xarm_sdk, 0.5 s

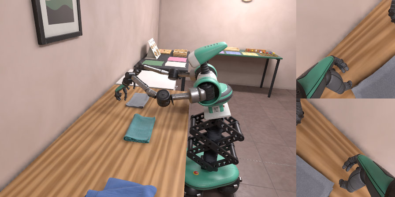R 732 -147 855, -14 -1 -99, 98 13 -14, 33, tips 15 23 124, 24 71 126, 6 70 125, -10 40 66, -22 39 59. L 730 116 853, -15 3 -99, -98 11 15, 32, tips 15 -23 124, 24 -70 125, 6 -71 125, -10 -40 66, -22 -39 60. Base. Camera 213 1652 1540, 18 -90 -39, -98 -21 3
right.set_servo_cartesian([731.7, -147.2, 854.8, -171.9, -0.7, 97.5])
right.set_gripper_position(289)
right.move_thumb(15.4, 22.9, 124.5)
right.move_index(23.9, 70.8, 125.5)
right.move_middle(6.5, 70.3, 125.4)
right.move_ring(-9.9, 39.9, 65.9)
right.move_little(-21.7, 39.2, 59.1)
left.set_servo_cartesian([729.7, 116.2, 852.7, 171.2, 0.8, -96.3])
left.set_gripper_position(286)
left.move_thumb(15.1, -23.0, 124.3)
left.move_index(23.7, -70.2, 125.5)
left.move_middle(6.5, -70.6, 125.2)
left.move_ring(-10.1, -40.5, 65.8)
left.move_little(-21.5, -38.9, 59.6)
base.move(0.0, 0.0, 0.0)

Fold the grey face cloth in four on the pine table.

right.set_servo_cartesian([729.4, -147.1, 856.7, -172.1, -0.6, 97.5])
right.move_thumb(15.4, 23.0, 124.5)
right.move_index(23.8, 70.7, 125.5)
right.move_middle(6.5, 70.2, 125.4)
right.move_ring(-9.9, 39.9, 65.8)
right.move_little(-21.5, 39.1, 59.2)
left.set_servo_cartesian([727.4, 116.2, 854.6, 171.4, 0.9, -96.3])
left.set_gripper_position(285)
left.move_thumb(15.1, -23.1, 124.3)
left.move_index(23.8, -70.6, 125.2)
left.move_middle(6.3, -70.9, 125.3)
left.move_ring(-10.2, -40.6, 65.8)
left.move_little(-20.9, -38.9, 58.9)
base.move(-1.5, 0.2, 0.0)
